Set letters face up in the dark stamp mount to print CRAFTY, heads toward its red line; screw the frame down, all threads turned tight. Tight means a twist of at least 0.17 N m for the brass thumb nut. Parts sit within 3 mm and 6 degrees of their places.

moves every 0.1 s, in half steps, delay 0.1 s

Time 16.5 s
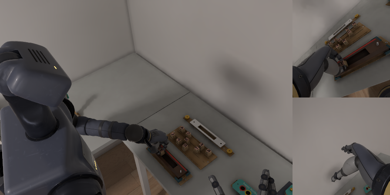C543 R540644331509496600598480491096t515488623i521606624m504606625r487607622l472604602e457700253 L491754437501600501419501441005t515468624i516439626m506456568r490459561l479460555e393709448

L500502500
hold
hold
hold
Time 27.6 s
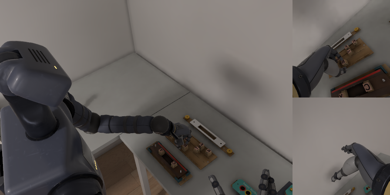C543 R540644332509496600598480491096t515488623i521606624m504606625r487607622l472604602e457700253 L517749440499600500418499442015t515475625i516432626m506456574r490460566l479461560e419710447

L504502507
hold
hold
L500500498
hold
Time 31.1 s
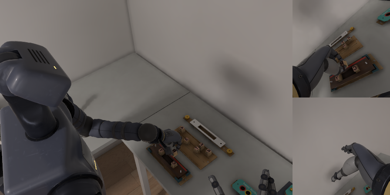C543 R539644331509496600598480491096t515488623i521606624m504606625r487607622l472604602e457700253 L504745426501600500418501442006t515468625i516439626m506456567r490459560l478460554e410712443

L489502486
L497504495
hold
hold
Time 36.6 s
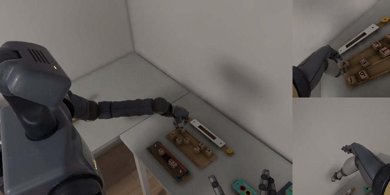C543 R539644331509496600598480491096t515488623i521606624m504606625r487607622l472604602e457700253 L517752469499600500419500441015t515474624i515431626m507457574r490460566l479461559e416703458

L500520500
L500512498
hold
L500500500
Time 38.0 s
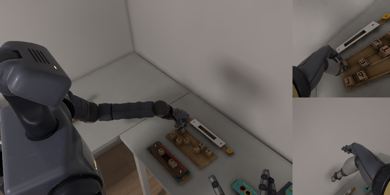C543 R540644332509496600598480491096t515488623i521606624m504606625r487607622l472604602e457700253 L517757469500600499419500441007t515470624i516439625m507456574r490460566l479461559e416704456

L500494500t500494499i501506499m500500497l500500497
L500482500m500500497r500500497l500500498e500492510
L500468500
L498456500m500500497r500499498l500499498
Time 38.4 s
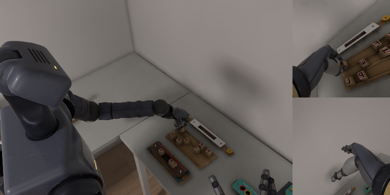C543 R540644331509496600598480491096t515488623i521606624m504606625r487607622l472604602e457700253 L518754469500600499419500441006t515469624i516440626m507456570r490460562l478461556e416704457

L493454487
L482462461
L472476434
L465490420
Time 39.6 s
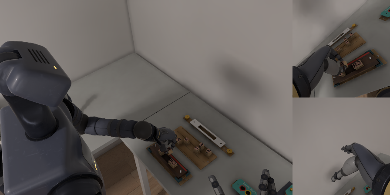C543 R539644331509496600598480491096t515488623i521606624m504606625r487607622l472604602e457700253 L499745429500600500419500441006t515469624i516440626m507456568r490459561l478460554e406711447

L492502483
L499502494t502495499r500500499
hold
L500500500
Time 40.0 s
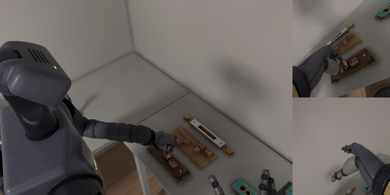C543 R540644332509496600598480491096t515488623i521606624m504606625r487607622l472604602e457700253 L498745426500600500419500441006t516469624i516440626m507456568r490459560l478460554e405712444

hold
hold
L502508502498498500500
L505514503498496498500
L502522502
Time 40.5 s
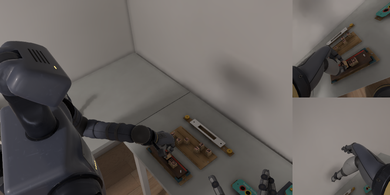C543 R540644331509496600598480491096t515488623i521606624m504606625r487607622l472604602e457700253 L498746426500600499419499441006t516469624i516440626m507456568r490459560l478460554e405712444

L500526500
L500524500
L500520500
L500516500t499494499
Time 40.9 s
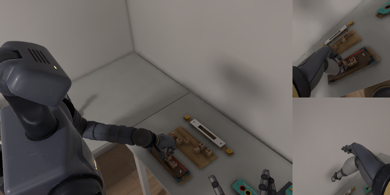C543 R540644331509496600598480491096t515488623i521606624m504606625r487607622l472604602e457700253 L499751426500600499420499440006t516469624i516440626m507456568r490459560l478460554e404712443

L502514498
L504510497
L505504495
hold
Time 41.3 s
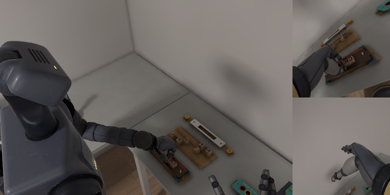C543 R540644331509496600598480491096t515488623i521606624m504606625r487607622l472604602e457700253 L499754425500600499420499440006t515469625i516440626m507456568r490459560l478460554e404713442

L502502498
L500502500
hold
hold
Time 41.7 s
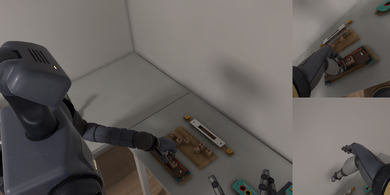C543 R540644331509496600598480491096t515488623i521606624m504606625r487607622l472604602e457700253 L499754425500600499420499440006t515469625i516440626m507456568r490459560l478460554e404713441

hold
Lt501497499i500502499
Lt501500500i500500501
Lt500502500i500499500
Lt500503500i500498500
Lt500504500i500496499
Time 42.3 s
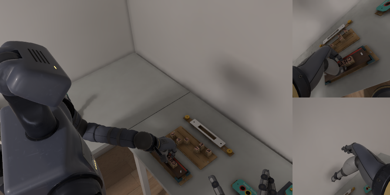C543 R540644331509496600598480491096t515488623i521606624m504606625r487607622l472604602e457700253 L499754425500600499420499440008t515471625i516439626m507456568r490459560l478460554e404713441

Lt500505500i500493500m500500502r500500502l500500501
Lt500503500i499494500m500501503l500500502
Lt500501500m500501504l500500503
Lm500501503r500500502l500500502
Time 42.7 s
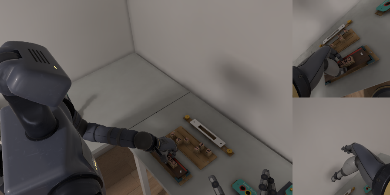C543 R540644331509496600598480491096t515488623i521606624m504606625r487607622l472604602e457700253 L499754425500600499420499440015t515475625i515432626m507457570r490459561l478460556e404713441

Lt500499500r500500502l500500502
L500498500i500501500m499500502r500500502
L500494500r500500502
L500484500m500499502r500500502l501500501
L500470500m500499501
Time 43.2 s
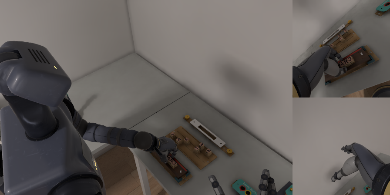C543 R540644331509496600598480491096t515488623i521606624m504606625r487607622l472604602e457700253 L499754425500600499420499440014t515474625i515432626m506458573r490459564l478460558e404713441

L511464506500490500500m500499501r500501501l501501501
L533470513500474500500r500501501e551508481
L549482518500454502500e573514460
L553494519500434502500e587516437
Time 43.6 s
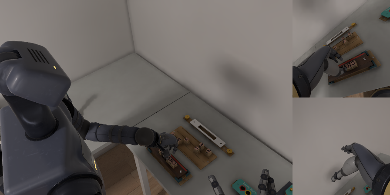C543 R539644332509496600598480491096t515488623i521606624m504606625r487607622l472604602e457700253 L502748426501600499426500433015t515474625i515432626m506457574r490460566l479461559e409714440

L553504517500424502500e590510424
L550506516500422500500e595500427
L549506518502422500500e598488432
L549506518502420502500e604474449
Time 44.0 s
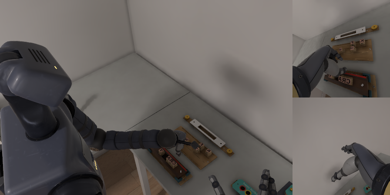C543 R540644331509496600598480491096t515488623i521606624m504606625r487607622l472604602e457700253 L514747430500600498469498405015t515474625i515432626m506457574r490460566l479461559e428716425

L548506516500422502500e609454483
L551506518500422500500e610440507
L545506519502428500500e602432511
L538506516502438502500e589432506
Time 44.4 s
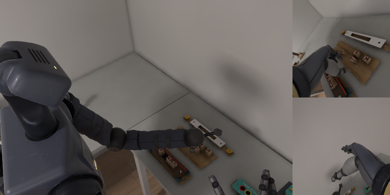C543 R540644331509496600598480491096t515488623i521606624m504606625r487607622l472604602e457700253 L524749434501600499527499404015t515474625i515432626m506457574r490460566l479461559e451707420

L527504513500452500500e567444500
L516502507500468500500e543460499
L507502505500484500500e523476501
hold
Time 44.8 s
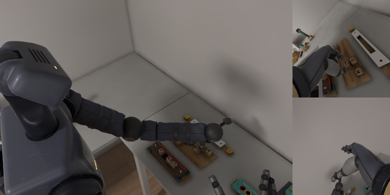C543 R540644331509496600598480491096t515488623i521606624m504606625r487607622l472604602e457700253 L531750436500600500560500420015t515474625i515432626m506457574r490460566l479461559e466695420

L500502502
hold
hold
hold
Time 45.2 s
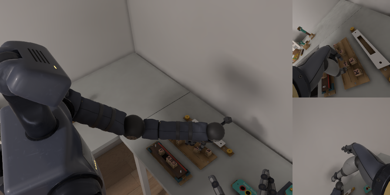C543 R540644332509496600598480491096t515488623i521606624m504606625r487607622l472604602e457700253 L531750437500600500562500421015t515474625i515432626m506457574r490460566l479461559e467693420

L498510502e502498508
L499520504e502496510
L499526504500502500500e503496505
L500524502e504496501
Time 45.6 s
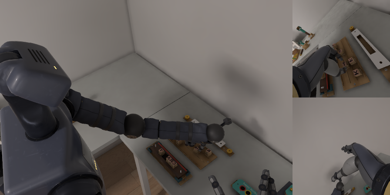C543 R540644331509496600598480491096t515488623i521606624m504606625r487607622l472604602e457700253 L531753437500600500562500421015t515474625i515432626m506457574r490460566l479461559e468693422

L500518500e504496501
L500512500e504496501
L502506500e502496502
L500502500
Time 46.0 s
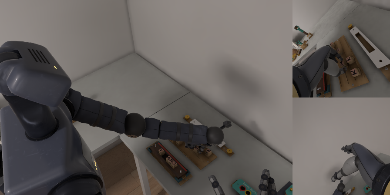C543 R540644331509496600598480491096t515488623i521606624m504606625r487607622l472604602e457700253 L531757437500600500561500421015t515474625i515432626m506457574r490460566l479461559e468692422

hold
hold
Lt500494500i500507500
hold
Lt500494500i501508500
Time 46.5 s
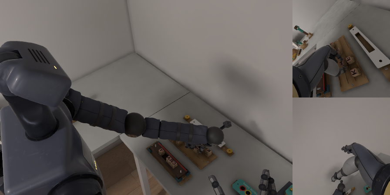C543 R540644331509496600598480491096t515488623i521606624m504606625r487607622l472604602e457700253 L531757437500600500561500421010t515472625i515435626m506457574r490460566l479461559e468692422

Lt500494500i501508500
Lt500497499i501505499
Lt500494498i501507497m500500498r500499498l500500498
L500494500m500500497r500500497
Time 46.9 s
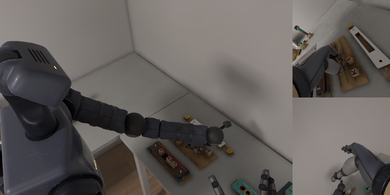C543 R540644331509496600598480491096t515488623i521606624m504606625r487607622l472604602e457700253 L531757437500600500561500421006t515469625i516440627m506457574r490460566l479461559e468692422

L500482500t501494498i501505498m500500497r500500497l500500497
L500468500m500500497r500500497e498498519
L500456500e498494529
L502454502500504498500m500500497r500499498l500499498e500484549
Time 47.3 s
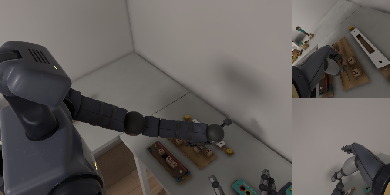C543 R540644331509496600598480491096t515488623i521606624m504606625r487607622l472604602e457700253 L531752437500600500561500421006t515469624i516440626m506456571r490460562l479461556e468692424

L493470497500510498500e500468576
L477488499498514502500e492470577
L469494500499514504500e483486557
L475492497498514502500e482492543
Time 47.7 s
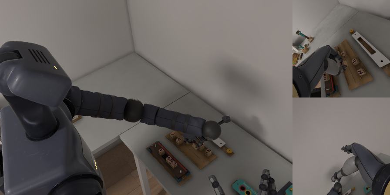C543 R540644332509496600598480491096t515488623i521606624m504606625r487607622l472604602e457700253 L529746437500600500555500416006t515469624i516440626m506456568r490459561l478460554e467687437

L476490495500520500500e483488545
L462494496500542500500e464494561
L447500493498566500500e442500574
L439502492498576500500e437490581
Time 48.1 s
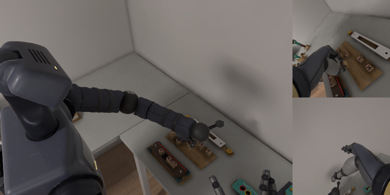C543 R540644331509496600598480491096t515488623i521606624m504606625r487607622l472604602e457700253 L522745436500600500533500406006t515469624i516440626m506456568r490459561l478460554e462686448

L439500490500578500500e441478578
L441500490500580500500e440474574
L442500488500580500500e437472569
L443500490500578500500e429474562
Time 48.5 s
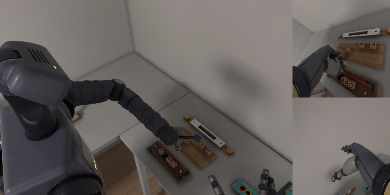C543 R539644332509496600598480491096t515488623i521606624m504606625r487607622l472604602e457700253 L508745434500600500474500403006t515469624i516440626m506456568r490459561l478460554e449682465

L443500492498576500500e426472555
L447500493498568500500
L458500493500556500500
L472500496500538500500
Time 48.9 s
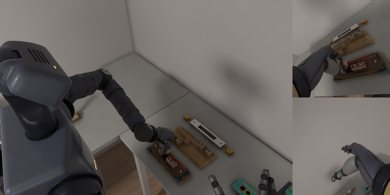C543 R539644332509496600598480491096t515488623i521606624m504606625r487607622l472604602e457700253 L497745432500600500429500430006t515469624i516440626m506456568r490459561l478460554e434676477

L485500497500522500500
L493502497500510500500
hold
L500502502
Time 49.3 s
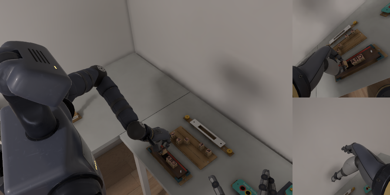C543 R540644331509496600598480491096t515488623i521606624m504606625r487607622l472604602e457700253 L494746431500600500419500442006t515469624i516440626m506456568r490459561l478460554e428673480

hold
hold
hold
L500506502500498502500t502494499m500500499r500499499
L502514502503498504500
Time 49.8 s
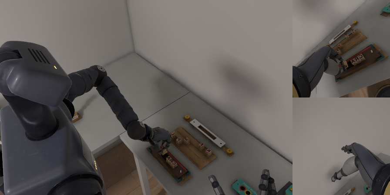C543 R540644331509496600598480491096t515488623i521606624m504606625r487607622l472604602e457700253 L494746432500600500419500441006t515469624i516440626m506456568r490459561l478460554e428673480

L502522502503498504500
L500526502
L500522500e504506497
L500518500e504502499
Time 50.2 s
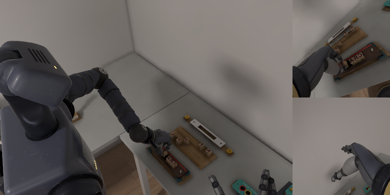C543 R540644331509496600598480491096t515488623i521606624m504606625r487607622l472604602e457700253 L494751432498600501420499440006t516469625i516440626m506456567r490458560l478460554e429675479

L500516500
L498514500
L495512503
L493514508
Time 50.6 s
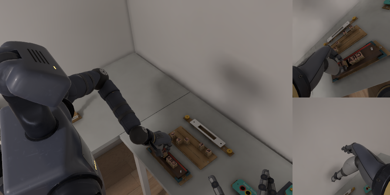C543 R539644331509496600598480491096t515488623i521606624m504606625r487607622l472604602e457700253 L494753432499600502420500440006t516470625i516441625m506456567r490458560l478460554e430676478

hold
L493516506
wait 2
L495510505
L495504505
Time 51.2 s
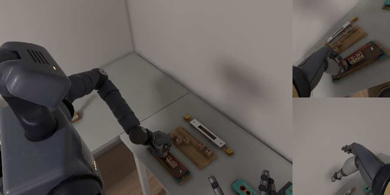C543 R539644331509496600598480491096t515488623i521606624m504606625r487607622l472604602e457700253 L494753432500600502420501441007t517471625i516442625m506456567r490458560l478460554e429676478

L495494505
L495482503
L498470500
L500468498t499494498i500504499
